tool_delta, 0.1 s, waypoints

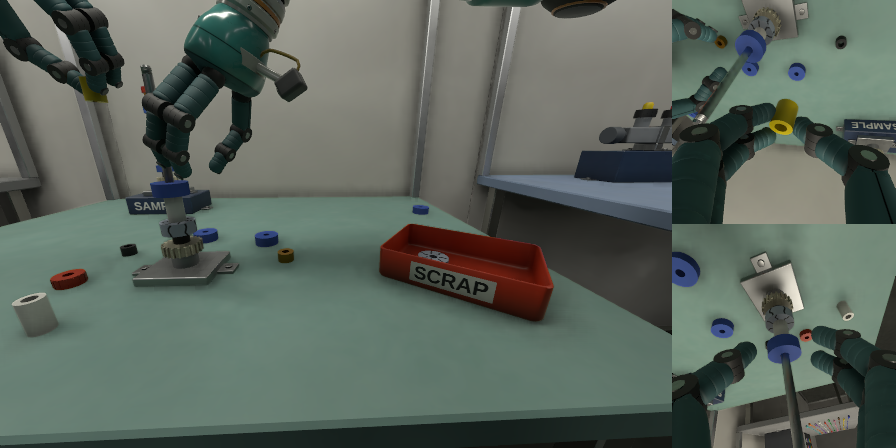R -157 15 286, -47 88 1, -22 -11 -97, 45, tips 0 -32 145, 12 31 147, -12 31 147. L -273 -72 304, 27 87 42, -96 19 22, 12, tips 0 15 146, 12 -15 147, -12 -14 146. Base. Head -19 18. Camera 161, 0 31 95, 100 0 0

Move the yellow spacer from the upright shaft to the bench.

R476501530498500495499t500501500i500501500m500500500 L525561543501500503488t500497499i500504499m500501500 B500500500 E501500
